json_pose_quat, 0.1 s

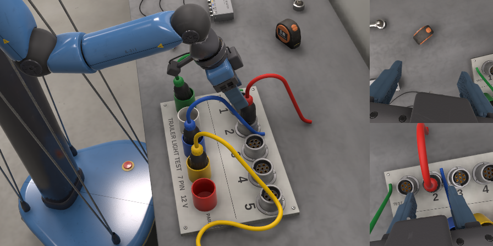R 570 -87 139, 34 15 -93, 40 -92 0, 54. L 570 233 239, 24 0 -97, 0 -100 0, 94. Base. Camera 737 -829 922, -25 61 -75, 96 26 -10
{"right": {"position": [0.570, -0.087, 0.139], "rotation": [0.038, -0.961, -0.202, -0.186], "gripper": 0.054}, "left": {"position": [0.570, 0.233, 0.239], "rotation": [0.000, -0.993, 0.002, -0.121], "gripper": 0.094}, "base": [0.000, 0.000, 0.000]}

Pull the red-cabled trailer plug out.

{"right": {"position": [0.573, -0.087, 0.132]}, "left": {"position": [0.571, 0.233, 0.239]}, "base": [0.000, 0.000, 0.001]}
